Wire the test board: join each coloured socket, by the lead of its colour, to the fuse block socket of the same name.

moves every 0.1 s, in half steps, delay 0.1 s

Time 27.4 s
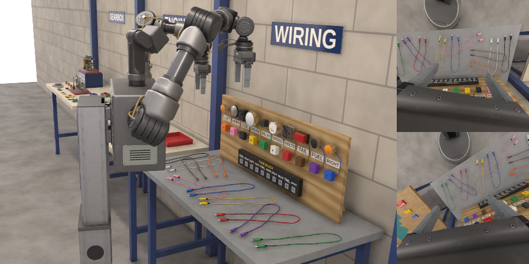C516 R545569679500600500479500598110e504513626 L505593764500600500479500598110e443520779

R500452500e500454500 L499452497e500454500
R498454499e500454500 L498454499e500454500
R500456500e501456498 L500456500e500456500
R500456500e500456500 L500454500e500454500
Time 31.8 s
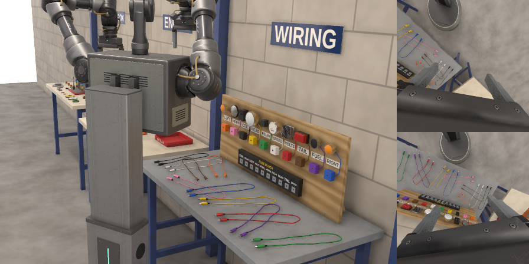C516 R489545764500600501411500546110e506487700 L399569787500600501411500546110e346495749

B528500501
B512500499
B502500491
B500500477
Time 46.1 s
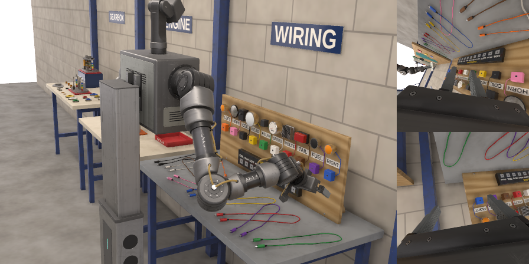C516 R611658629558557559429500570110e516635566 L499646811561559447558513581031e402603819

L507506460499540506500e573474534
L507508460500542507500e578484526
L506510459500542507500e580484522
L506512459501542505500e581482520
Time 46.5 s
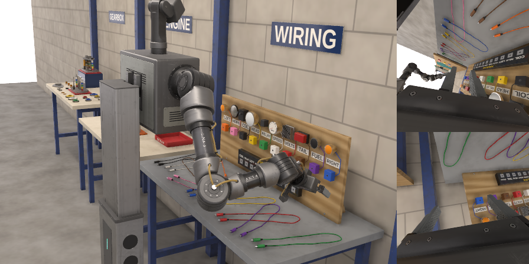C516 R611658629558557559429500570110e516635566 L501648803542560432577516562031e416598826

L505514461501542505500e580480515
L503516460504542505500e581480513
L501518459504542505500e582474512
L500522458504542505500e580474506
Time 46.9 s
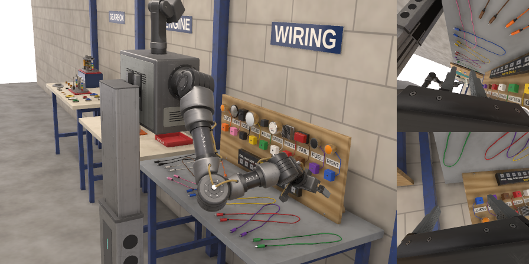C516 R611658629558557559429500570110e516635566 L502650796519562424591519538031e432595829

L497524459507542504500e580474503
L496528460508542502500e580480499
L496530460508542502500e580480494
L494532459508540502500e575482491
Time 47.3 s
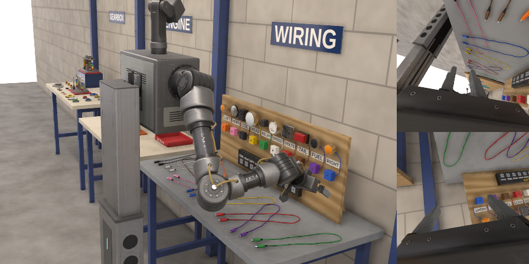C516 R611658629558557559429500570110e516635566 L502655787495566425597520511031e448590830

L494534459509540501500e573482488
L494540459508540498500e570484484
L492542458509542496500e572484480
L493546456510540494500e569484478
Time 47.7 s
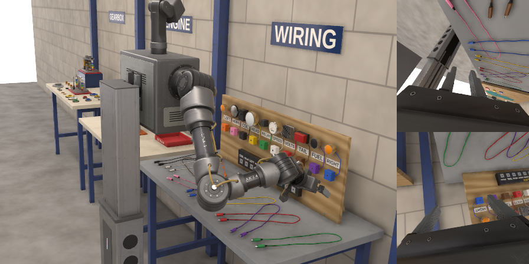C516 R611658629558557559429500570110e516635566 L501662780475569432597520485031e462586827

L493546456510540492500e573486476
L492552455510540492500e571488470
L489554456509540489500e563502468
L489556456507538488500e553516466
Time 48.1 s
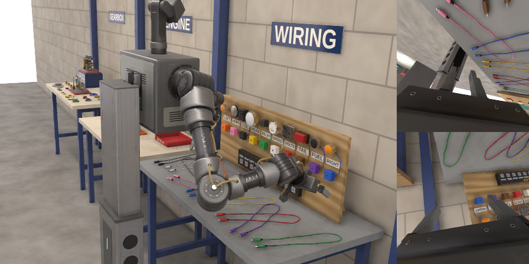C516 R611658629558557559429500570110e516635566 L499671771461575446590518460031e477584823

L488560453506538485500
L487564452506538485500
L486566450505538484500
L486568450501538482500e528552461
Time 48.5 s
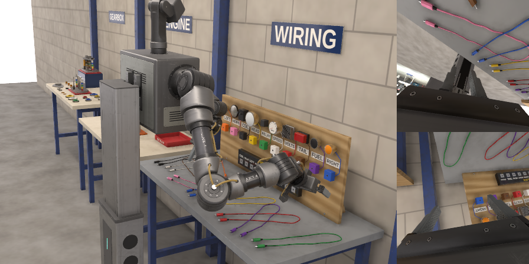C516 R611658629558557559429500570110e516635566 L497683762456581460578512438031e486589815

L488568451500536481500
L487564455500532481500
L487556460499528483500
L490542471498520487500
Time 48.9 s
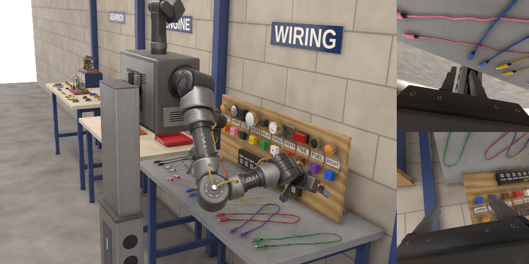C516 R611658629558557559429500570110e516635566 L494696752457586472561504421031e492599807

L493528480498514492500
L499512490
hold
hold
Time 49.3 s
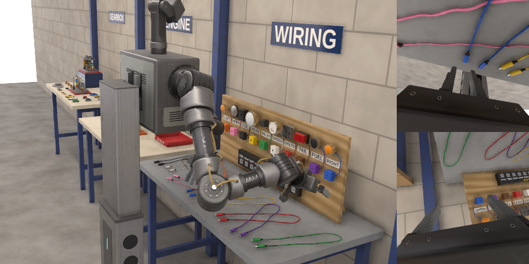C516 R611658629558557559429500570110e516635566 L493703748460588475553500415031e493603804

L499500502
hold
hold
L502506501
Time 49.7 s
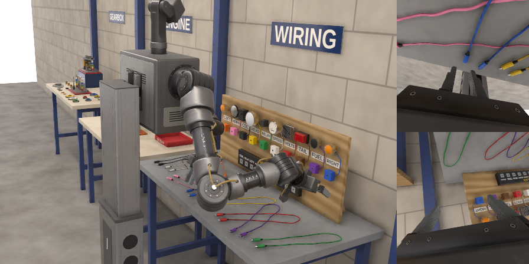C516 R611658629558557559429500570110e516635566 L493703748460588475553500415031e493603804

L504514500
L506526501
L508534502
L508538502
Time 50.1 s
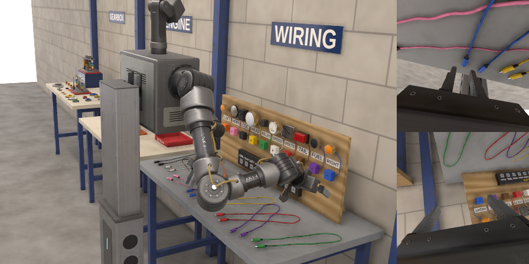C516 R611658629558557559429500570110e516635566 L494706748460588475553500415031e493605803

L504534500
L503524499
L502514501
L500506500500498500500
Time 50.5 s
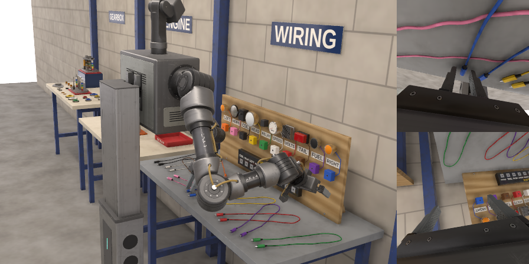C516 R611658629558557559429500570110e516635566 L495712748460588475553500415031e494609800

L500502500
hold
hold
L500500500500500500470
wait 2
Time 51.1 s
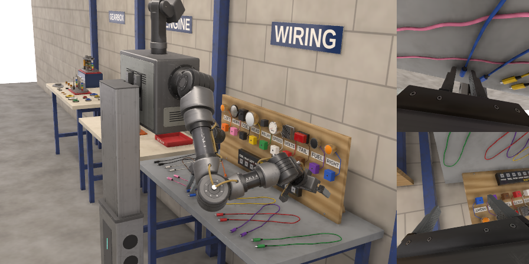C516 R611658629558557559429500570110e516635566 L495713748460588475554500416031e493609799

hold
hold
hold
hold
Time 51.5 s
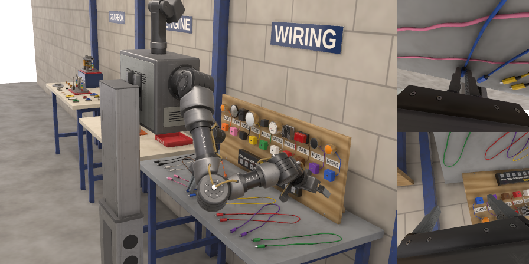C516 R611658629558557559429500570110e516635566 L495713748460588475554500416012e493609799

hold
L500490500
L500480500
L504464500500498500500
L507456500500492500500
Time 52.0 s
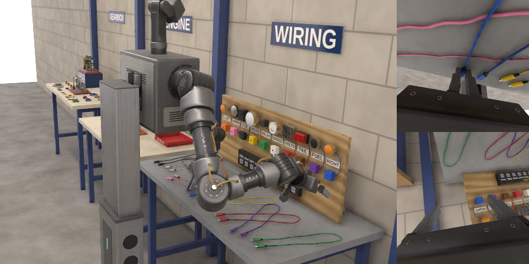C516 R611658629558557559429500570110e516635566 L495710748460588475554500416012e493608800

L516454500502484501500
L523460500500474500500
L534470502500466500500
L537480504500460500500
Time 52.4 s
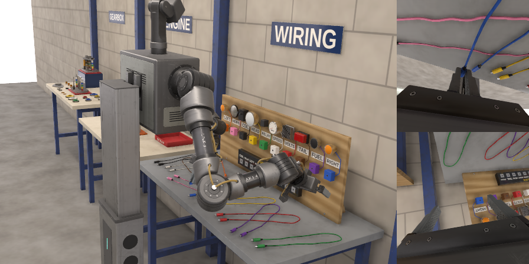C516 R611658629558557559429500570110e516635566 L498702748464588470564500423012e492603804

L541486501499458502500
L542490500500456500500
L542492500500458500500e482498515
L541494501500458500500e482498515
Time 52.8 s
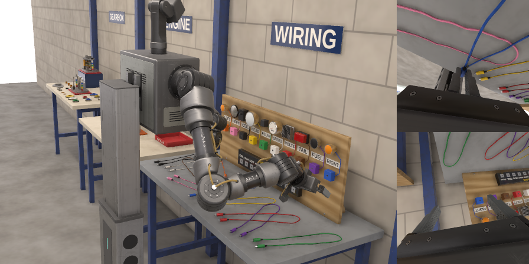C516 R611658629558557559429500570110e516635566 L507699748473588461583501444012e488603808

L543494502500458500500
L541494501500456500500
L541496501501456498500
L541498501501456498500
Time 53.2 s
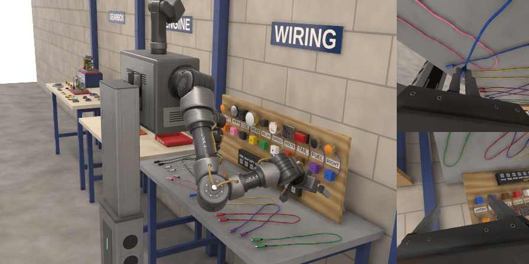C516 R611658629558557559429500570110e516635566 L515698748485588455596501471012e484603811

L541498501500458500500
L542498500500458500500
L541498501500458500500
L543498502501456498500
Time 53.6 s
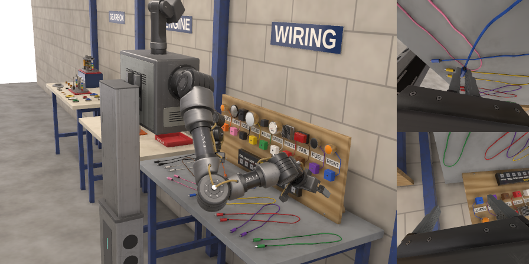C516 R611658629558557559429500570110e516635566 L523697749499588453600501500012e480605812

L541498501499456497500
L541498501499458497500
L541500501500458500500
L543500502500458500500
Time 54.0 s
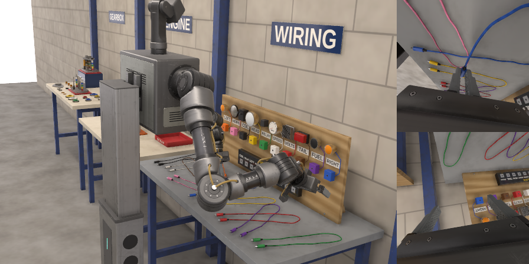C516 R611658629558557559429500570110e516635566 L531697749513588455596500528012e477608812

L544500501500456500500e497510493
L541500501500456500500
L541498501500456500500
L541498501500458500500
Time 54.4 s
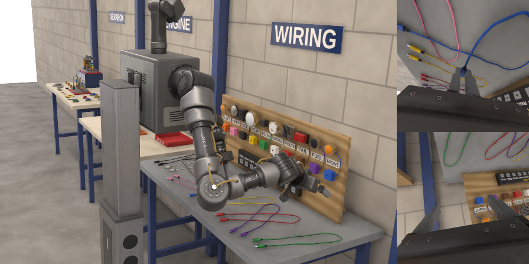C516 R611658629558557559429500570110e516635566 L540697749525588461583501555012e476611811

L541498501501458498500
L543498502501458498500
L543498502500456500500
L541496501500458500500
